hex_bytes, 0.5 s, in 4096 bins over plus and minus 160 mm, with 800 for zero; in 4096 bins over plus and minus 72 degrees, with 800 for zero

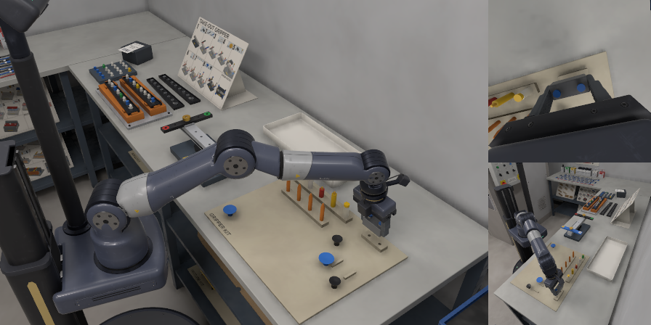R 335 895 919, 18 98 12, 54 1 -84, 65. Camera 972, -2 59 81, 100 3 0

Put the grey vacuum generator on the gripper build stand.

72F3525738008008007F2
